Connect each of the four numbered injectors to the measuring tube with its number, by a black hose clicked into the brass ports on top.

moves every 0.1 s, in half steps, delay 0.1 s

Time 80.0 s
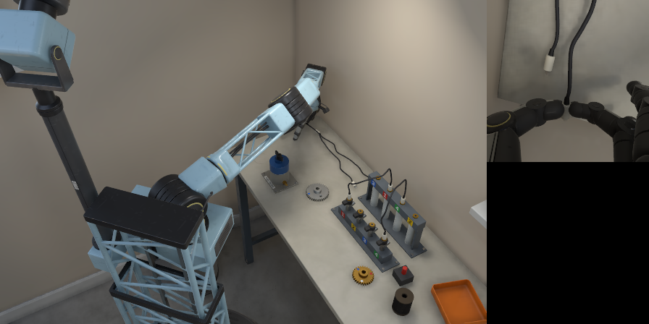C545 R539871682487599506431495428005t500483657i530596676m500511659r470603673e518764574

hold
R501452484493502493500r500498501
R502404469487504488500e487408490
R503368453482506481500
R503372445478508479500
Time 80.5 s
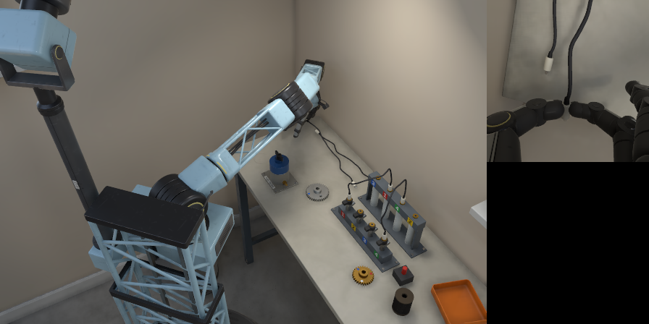C545 R540863680491600502429495429005t500483657i530595676m500511659r470601674e517755573

R505372442477510478500r500498501
R507370435477510478500
R506366426477510478500
R508368422477510478500
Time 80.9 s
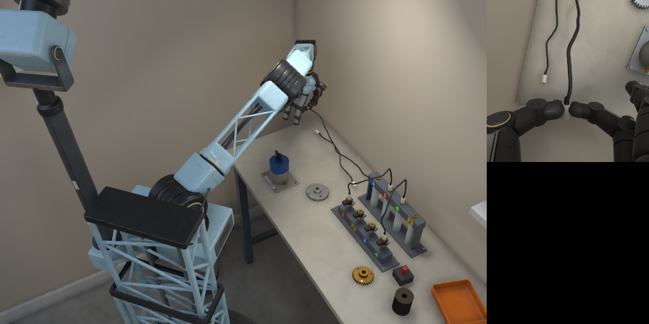C545 R541837667506599488424497435005t500483657i530595676m500511659r470600675e512732568

R506370415478510477500
R504374405477512475500
R500382395478512477500
R497396390478512477500
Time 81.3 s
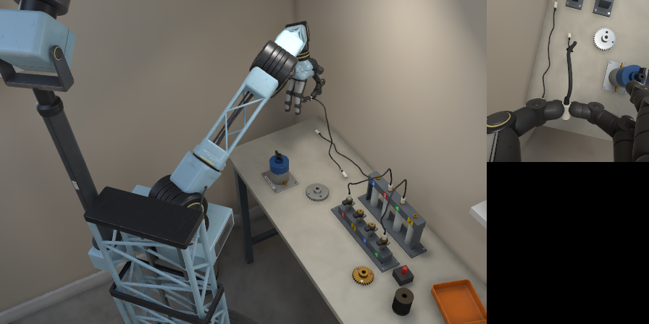C545 R542811650520594474420501440005t500483657i530595676m500511659r470599675e504710560

R494412387480512478500
R490424386481512479500
R485440384482512481500
R484454383485510481500
